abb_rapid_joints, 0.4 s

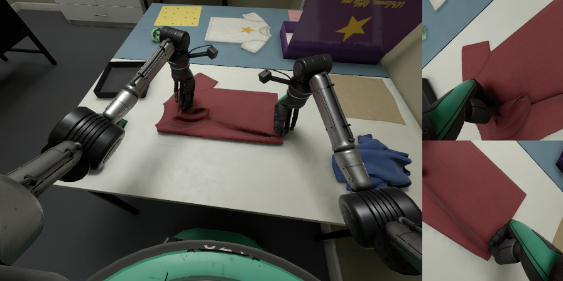R joints 37 14 -21 86 22 -109 20, 487 -168 814, -57 0 -82, 82 -1 -57, 0, tips 15 48 121, 18 58 126, 4 52 124, -12 48 122, -27 50 109. L joints 57 11 -33 57 31 -97 20, 570 146 820, -57 1 -82, -82 1 57, 0, tips 14 -45 123, 21 -50 126, 3 -45 125, -13 -47 122, -28 -49 109. Torso joints 257. Base. Head 6 51. Camera 122 8 1296, 53 7 -84, 11 -99 -1
T_ROB_R: MoveAbsJ [37.0,13.8,-20.6,86.3,22.2,-108.7,20.4], vmax, fine, tool0;
T_ROB_R: g_MoveTo 0.0;
T_ROB_R: Set_thumb [15.5,47.9,121.2];
T_ROB_R: Set_index [17.9,57.6,126.4];
T_ROB_R: Set_middle [3.6,52.3,124.1];
T_ROB_R: Set_ring [-12.4,48.5,121.8];
T_ROB_R: Set_little [-27.2,50.2,109.1];
T_ROB_L: MoveAbsJ [57.3,11.1,-33.1,57.4,31.3,-97.0,20.0], vmax, fine, tool0;
T_ROB_L: g_MoveTo 0.0;
T_ROB_L: Set_thumb [14.4,-44.8,122.7];
T_ROB_L: Set_index [21.2,-50.5,125.7];
T_ROB_L: Set_middle [2.6,-45.4,125.2];
T_ROB_L: Set_ring [-12.5,-46.9,121.9];
T_ROB_L: Set_little [-27.6,-49.2,109.3];
Set_torso [257.1];
Set_base [0.0,0.0,0.0];
Set_head [6.3,51.1];

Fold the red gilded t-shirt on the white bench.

T_ROB_R: MoveAbsJ [37.4,13.7,-20.6,85.7,22.3,-108.9,20.3], vmax, fine, tool0;
T_ROB_R: g_MoveTo 11.2;
T_ROB_R: Set_thumb [14.8,29.0,124.2];
T_ROB_R: Set_index [20.6,65.8,125.4];
T_ROB_R: Set_middle [3.7,66.6,125.1];
T_ROB_R: Set_ring [-12.4,67.0,121.8];
T_ROB_R: Set_little [-28.4,67.7,110.1];
T_ROB_L: g_MoveTo 9.3;
T_ROB_L: Set_thumb [14.7,-28.9,124.7];
T_ROB_L: Set_index [23.1,-65.2,126.7];
T_ROB_L: Set_middle [3.9,-63.8,126.2];
T_ROB_L: Set_ring [-13.5,-66.3,122.9];
T_ROB_L: Set_little [-27.8,-68.6,109.2];
